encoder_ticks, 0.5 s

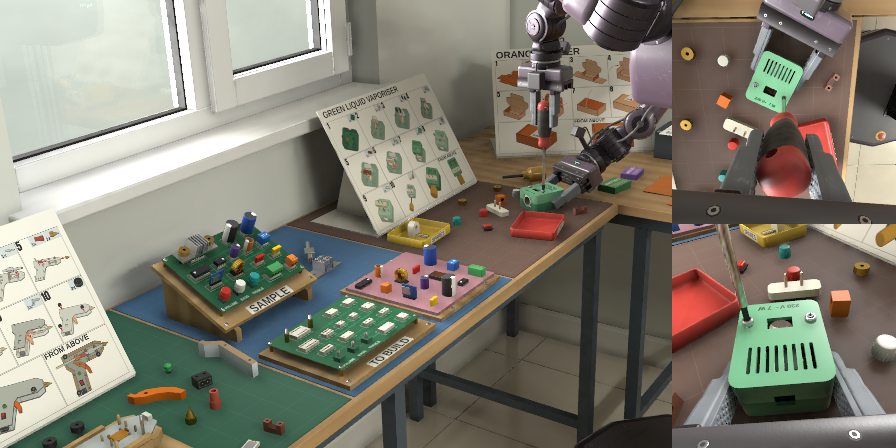R joints 61 46 -121 84 13 25 -125, 454 -67 757, 20 87 -45, 97 -23 0, 66. L joints 119 -1 -125 96 -52 26 -76, 440 -37 950, -1 0 -100, -99 -13 1, 33. Torso joints 742. Base. Camera -827 1508 1478, 75 -56 -36, -62 -78 -6
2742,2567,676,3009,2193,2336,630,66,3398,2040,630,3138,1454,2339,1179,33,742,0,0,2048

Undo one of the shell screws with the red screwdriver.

2742,2566,676,3007,2193,2338,630,56,3302,2091,730,3112,1318,2263,1820,23,743,0,0,2048
